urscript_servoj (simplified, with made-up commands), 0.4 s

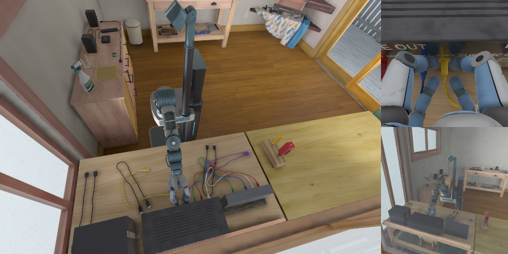R joints -79 -9 35 98 0 3 136, 116 758 88, 3 70 -72, 68 -54 -49, 34, tips 0 -26 157, 25 0 157, 0 27 157, -27 0 157. Torso joints 557. Base. Camera 180 956 1083, -20 -54 -82, -96 26 7
servoj([-1.3830, -0.1495, 0.6030, 1.7132, 0.0079, 0.0530, 2.3660])
rq_move(201)
set_thumb([0.000, -0.026, 0.157])
set_index([0.025, 0.000, 0.157])
set_middle([0.000, 0.027, 0.157])
set_ring([-0.027, 0.000, 0.157])
set_torso([0.557])
set_base([0.000, 0.000, 0.0000])

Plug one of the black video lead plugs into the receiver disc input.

servoj([-1.3534, -0.1822, 0.3910, 2.0147, 0.0010, -0.1212, 2.3611])
rq_move(199)
set_thumb([0.000, -0.027, 0.158])
set_index([0.027, 0.000, 0.158])
set_middle([0.000, 0.027, 0.158])
set_ring([-0.028, 0.000, 0.158])
set_base([0.000, 0.000, -0.0001])
